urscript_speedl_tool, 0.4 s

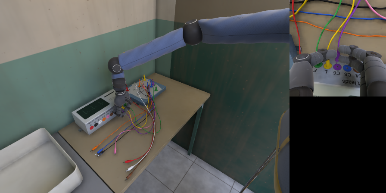R -155 734 800, 0 99 11, -65 9 -76, 2, tips 0 -13 159, 15 10 159, -15 13 160. Base. Camera 778, -1 60 80, 100 2 0

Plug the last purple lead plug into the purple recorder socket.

speedl(in_tool([0.000, 0.003, 0.000, 0.00, 0.00, 0.00]), a=5)
rq_move(255)
set_thumb([0.000, 0.000, 0.000])
set_index([0.000, 0.000, 0.000])
set_middle([0.000, 0.000, 0.000])
set_base([0.000, 0.000, 0.000])
